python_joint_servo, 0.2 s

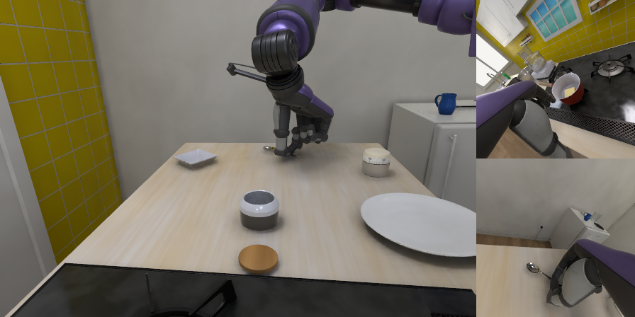R joints -12 107 -2 118 104 -103 -157, 375 -739 7, 1 -12 -99, -99 -13 0, 0, tips 30 68 195, 32 93 198, 11 76 129, -17 70 115, -37 68 103. L joints 93 16 -75 103 54 -100 78, 761 -10 173, 0 0 -100, -100 0 0, 168, tips 26 19 216, 37 -182 218, 7 -183 219, -22 -184 213, -49 -181 180. Torso joints 405. Camera 1002 -155 301, -56 -76 -34, -80 60 -4
right.servo_j([-0.211, 1.863, -0.030, 2.066, 1.811, -1.791, -2.732])
right.gripper.move(0.000)
right.move_thumb(0.030, 0.068, 0.195)
right.move_index(0.032, 0.093, 0.198)
right.move_middle(0.011, 0.076, 0.129)
right.move_ring(-0.017, 0.070, 0.115)
right.move_little(-0.037, 0.068, 0.103)
left.servo_j([1.623, 0.281, -1.306, 1.789, 0.942, -1.738, 1.366])
left.gripper.move(0.168)
left.move_thumb(0.026, 0.019, 0.216)
left.move_index(0.037, -0.182, 0.218)
left.move_middle(0.007, -0.183, 0.219)
left.move_ring(-0.022, -0.184, 0.213)
left.move_little(-0.049, -0.181, 0.180)
torso.move(0.405)

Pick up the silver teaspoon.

right.servo_j([-0.196, 1.872, -0.034, 2.066, 1.825, -1.799, -2.735])
right.move_thumb(0.030, 0.071, 0.194)
right.move_index(0.032, 0.090, 0.197)
right.move_middle(0.011, 0.075, 0.123)
right.move_ring(-0.017, 0.070, 0.110)
right.move_little(-0.036, 0.068, 0.099)
